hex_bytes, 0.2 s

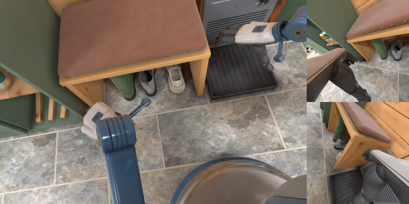R 259 779 499, 0 100 0, -80 0 60, 136, tips 21 -52 151, 30 182 151, 5 179 154, -18 184 146, -43 173 124. L -244 699 203, 0 100 0, 80 0 -60, 136, tips 21 15 175, 30 -148 177, 6 -149 178, -18 -150 173, -40 -147 146. Camera 1112, -14 92 38, 99 15 0

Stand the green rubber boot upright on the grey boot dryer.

80080080080080080000080E7FB7F28017FF7FB7FF81D7EC8007F4809800800800800800800800800800000800800800800800800800800800800800800800800800
